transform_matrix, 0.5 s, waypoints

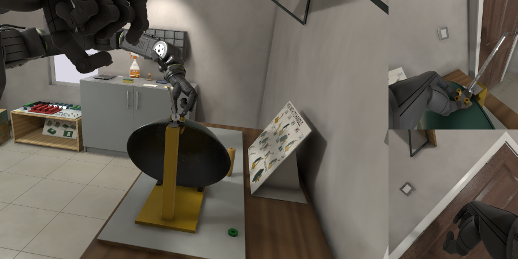R 602 -279 509, 64 0 -77, 77 0 64, 11, tips 14 23 91, 14 56 92, 5 36 62, -8 34 55, -17 33 50. L 567 217 313, -12 -50 -86, -98 21 2, 0, tips 13 -30 104, 13 -48 106, 5 -37 58, -8 -34 51, -17 -33 47. Base. Camera 701 -531 538, -11 94 -33, 99 15 8
right matrix: 0.003 0.769 0.639 0.602 1.000 0.000 -0.004 -0.279 -0.003 0.639 -0.769 0.509; gripper: 0.011; thumb: 0.014 0.023 0.091; index: 0.014 0.056 0.092; middle: 0.005 0.036 0.062; ring: -0.008 0.034 0.055; little: -0.017 0.033 0.050
left matrix: -0.175 -0.977 -0.123 0.567 -0.837 0.213 -0.503 0.217 0.518 0.015 -0.855 0.313; gripper: 0.000; thumb: 0.013 -0.030 0.104; index: 0.013 -0.048 0.106; middle: 0.005 -0.037 0.058; ring: -0.008 -0.034 0.051; little: -0.017 -0.033 0.047
base: 0.000 0.000 0.000

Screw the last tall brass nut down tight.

right matrix: 0.000 0.770 0.638 0.602 1.000 -0.003 0.003 -0.278 0.004 0.638 -0.770 0.510; gripper: 0.012; index: 0.015 0.055 0.092; little: -0.018 0.033 0.050
left matrix: -0.363 -0.904 -0.226 0.567 -0.768 0.428 -0.477 0.215 0.528 0.000 -0.849 0.315; thumb: 0.012 -0.035 0.103; index: 0.014 -0.042 0.104; middle: 0.005 -0.037 0.055; ring: -0.009 -0.034 0.050; little: -0.018 -0.034 0.045
